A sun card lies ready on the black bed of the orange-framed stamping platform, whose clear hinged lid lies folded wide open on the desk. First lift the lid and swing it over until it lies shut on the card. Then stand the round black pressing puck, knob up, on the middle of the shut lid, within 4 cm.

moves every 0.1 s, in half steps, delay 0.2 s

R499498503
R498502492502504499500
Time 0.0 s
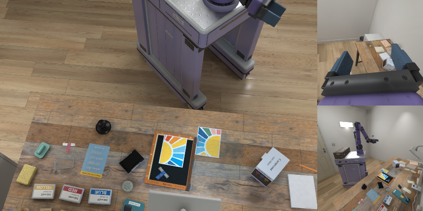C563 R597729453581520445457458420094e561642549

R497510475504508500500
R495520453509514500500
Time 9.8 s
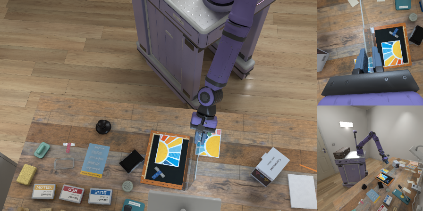C563 R523805365482574435402492517014e566693461

R427516542492500470500
R423524539495500471531
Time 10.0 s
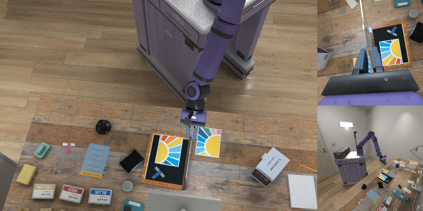C563 R515805369490573432402503518014e558691463

R431534531500498471500
R434540525504498471518
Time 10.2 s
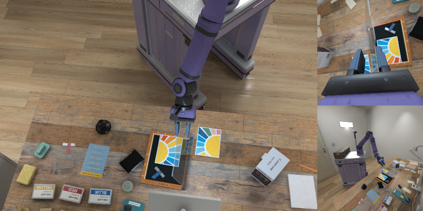C563 R507808373498572430403515518040e546690464

R442546517505496473500
R449550513504496476514
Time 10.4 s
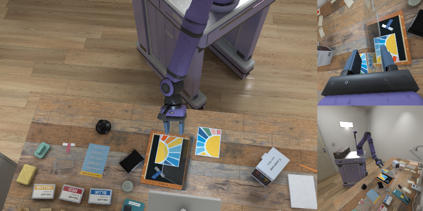C563 R500812376506572431405525517058e534693465

R459554511505496482500
R466556507506496488500
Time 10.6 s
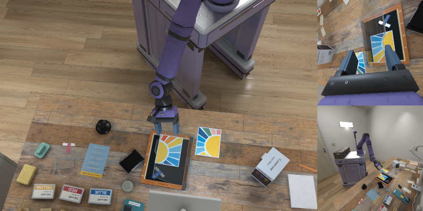C563 R494817377514572432407534516076e523698466

R476554505507498492500
R482554504507498497500
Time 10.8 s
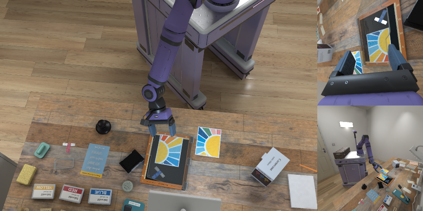C563 R489824378520572434409539516080e517704465

R495550503508496498500
R504548500508496498500
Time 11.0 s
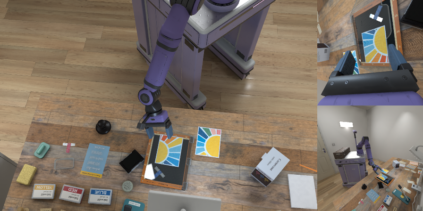C563 R487830379522574436410541517080e515710463

R511542499
R509536500
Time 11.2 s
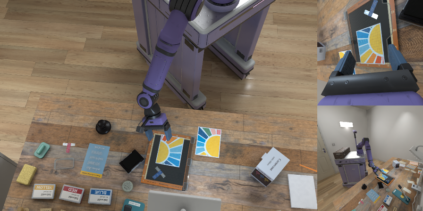C563 R486836379523576439410541516080e514715461

R501524502498500496500
R494516505499500494500
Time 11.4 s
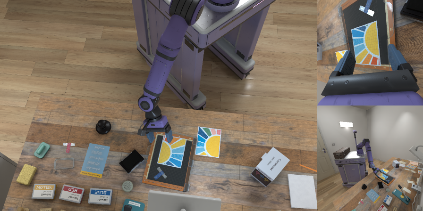C563 R487841378524576440410541516080e514719459

R489510505
R490508503499500503500
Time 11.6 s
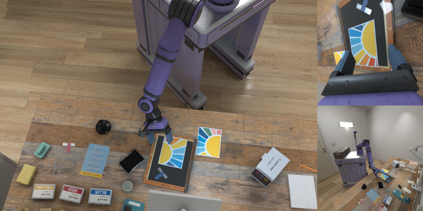C563 R487844378525576440411542516080e512722459

R491506504500500509500
R489502505502500513500
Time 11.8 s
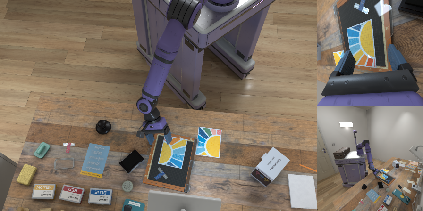C563 R486845379526576440411543516080e511723459

R483496506503500516500
R478494506503500521500
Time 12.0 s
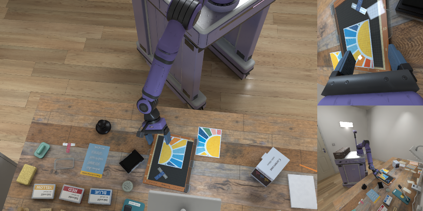C563 R485846379523577440410540516080e511724458

R485494505
hold
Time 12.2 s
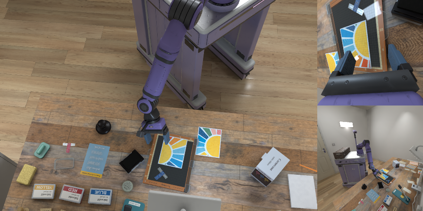C563 R483846379518579441407533517080e512723458

hold
R501496502
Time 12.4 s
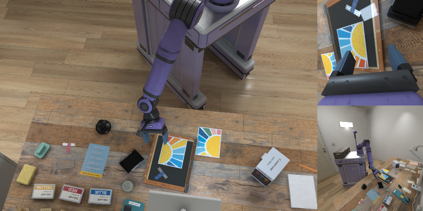C563 R481846380515580442406530517080e513722458

R501494502
R499478503
R494460505501502502500
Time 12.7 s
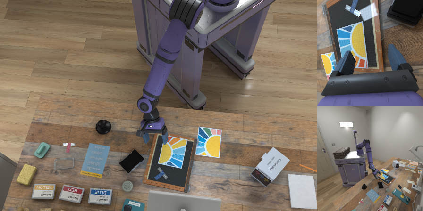C563 R481846379515580442406530517080e513722458

R482438509503508505500
R468426516503516507500
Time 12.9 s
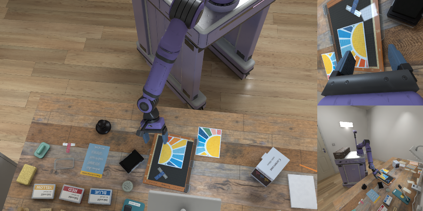C563 R481844379515580442406530517080e514721458

R441430524505522511500
R417448535506526513500
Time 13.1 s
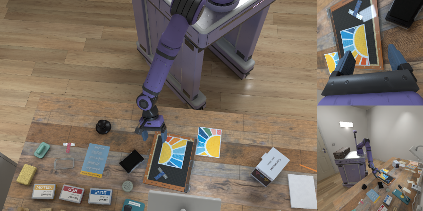C563 R479838380512581442406528520080e515716459

R404470539506526513500
R397488545506526513500
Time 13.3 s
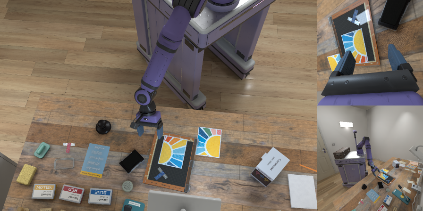C563 R473830382504582443407524528080e517710461

R397498545506526513500
R397500545506526513500
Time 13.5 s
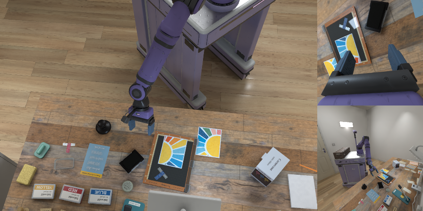C563 R463827386494583445409519537080e516708463

R399506544506526513500
R399510544506526513500
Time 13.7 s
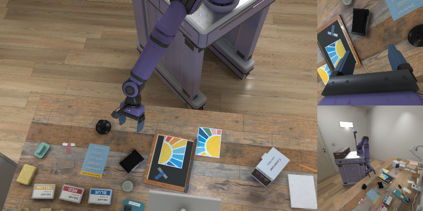C563 R451827391485584448413514547080e514709463

R406516540506524513500
R418522537505522511500
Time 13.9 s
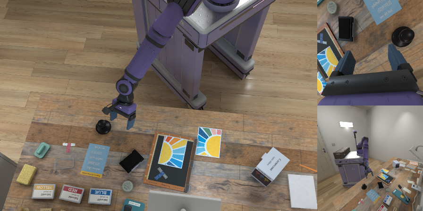C563 R440828396477584452417508555080e512712463

R437520530503514507500
R458514520
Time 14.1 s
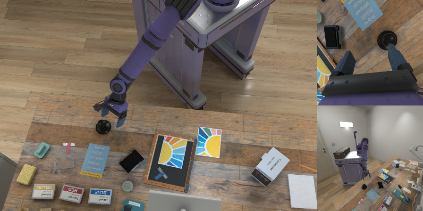C563 R430830400468584456422503563080e510716462

R478506510
hold
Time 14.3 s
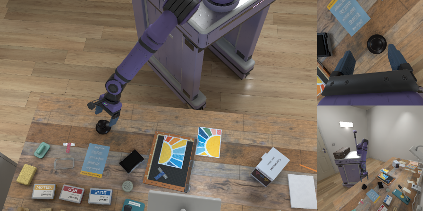C563 R422833403464584460426500567080e508721461

R501496502498502501500
hold
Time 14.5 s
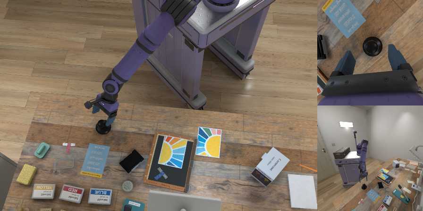C563 R419834404463584460426500567080e506722462

R502498504500500500500
R499500503
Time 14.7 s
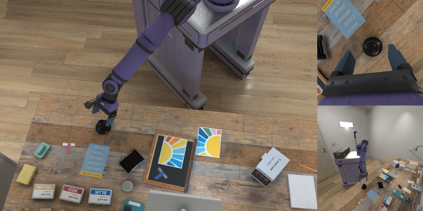C563 R419834404463584460427500568080e506722462

R497516499
R493534495
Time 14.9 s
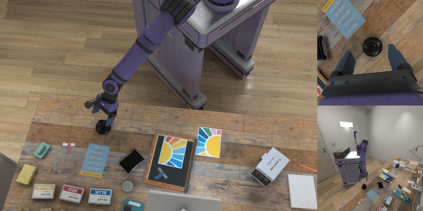C563 R419834404463584460427500568080e506722462

R488550488
R484554485
